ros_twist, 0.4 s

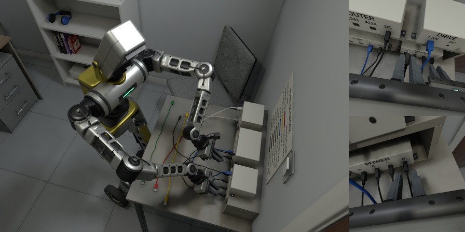R 629 -21 62, 68 23 -70, 31 -95 0, 20. L 569 85 166, 67 23 -71, 32 -95 0, 11. Base. Camera 736 -546 1285, -34 51 -79, 82 58 1

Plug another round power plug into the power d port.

right_twist: {linear: {x: -0.129, y: -0.081, z: 0.163}, angular: {x: 0.00, y: 0.02, z: -0.39}}
right_gripper: {position: 0.020}
left_twist: {linear: {x: 0.000, y: 0.000, z: 0.000}, angular: {x: 0.00, y: 0.00, z: 0.00}}
left_gripper: {position: 0.000}
cmd_vel: {linear: {x: 0.000, y: 0.000}, angular: {z: 0.000}}
